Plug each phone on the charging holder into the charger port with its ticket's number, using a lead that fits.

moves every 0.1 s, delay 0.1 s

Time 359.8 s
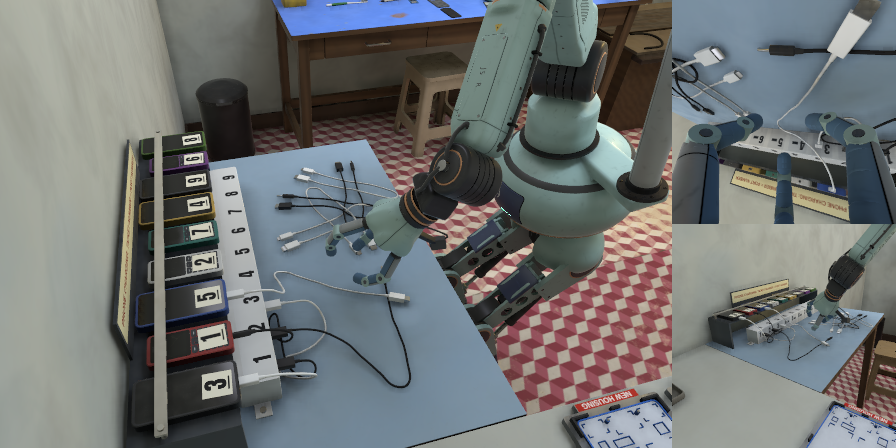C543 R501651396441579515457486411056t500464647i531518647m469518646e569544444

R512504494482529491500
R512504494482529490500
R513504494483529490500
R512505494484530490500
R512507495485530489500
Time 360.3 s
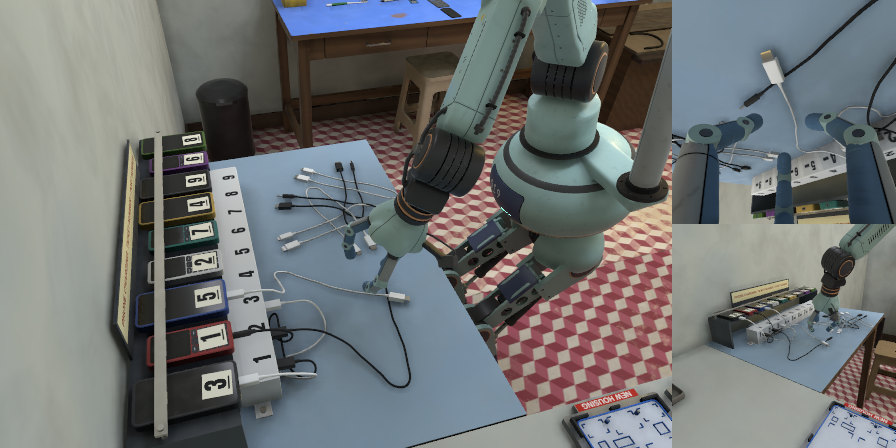C543 R509653392465593512415474454056t500464647i531518647m469518646e568545445

R512509495486530488500
R512510495488530488500
R511510495490527488500
R508510496492522490500
R505507498496513494500
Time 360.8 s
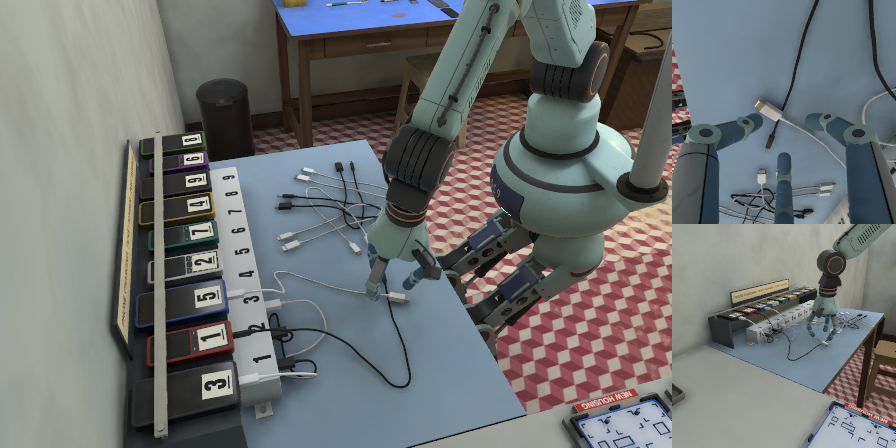C543 R516659389491600503401490510056t500464647i531518647m469518646e564546446

hold
hold
hold
R499500500500500500500i496497502m504497502
hold
R500500500i495497501m504497501
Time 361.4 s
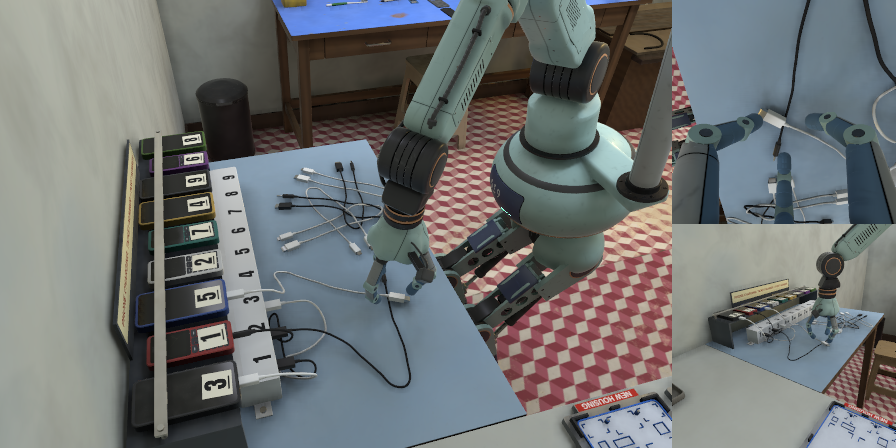C543 R517660389494600501402494518055t500464647i531518647m469518647e563547446

Ri495497501m505497501
Ri494497501m505497501
Ri494497500m505497501
Ri493496499m506496500
Ri492496498m507496499
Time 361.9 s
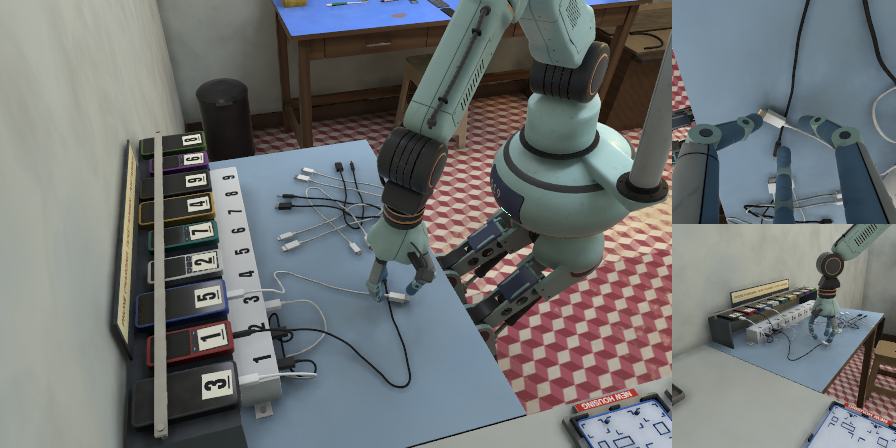C543 R517660389494600501402494518043t500464647i523513649m476513649e563547446

Ri492496498m508496498
Ri493496498m508496498
hold
hold
R499505498500501499500i499499500
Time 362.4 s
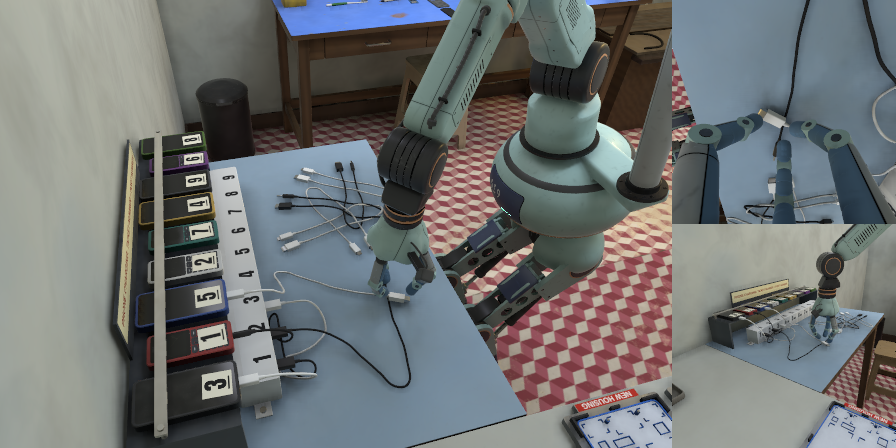C543 R517660389494600501402494518028t500464646i513507647m487508647e563547446

R498509497499502498500
R498509497499501498500
R500507499
R501506500
R501505500
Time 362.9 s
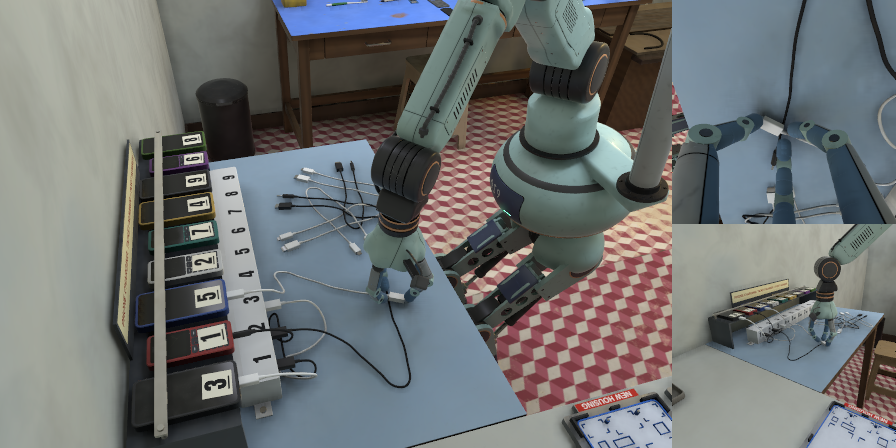C543 R517663388497600500402496519026t500464646i512507647m488507647e561550444

R501503500
R500502500
hold
Rt500500501
Ri498499500
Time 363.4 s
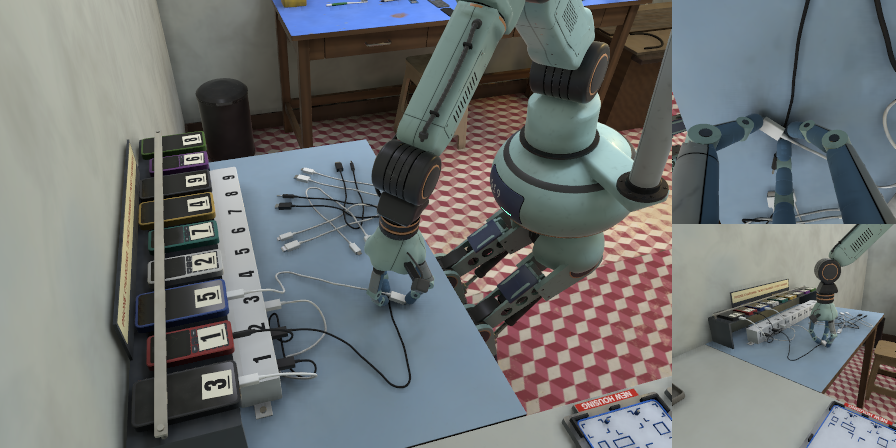C543 R517664388497600500402497519026t500465646i512507647m488507647e561550444

Ri494497499m506497499
hold
Ri495497499m506496499
Rt500499500i495497498m506496498
Ri492496496m507495497
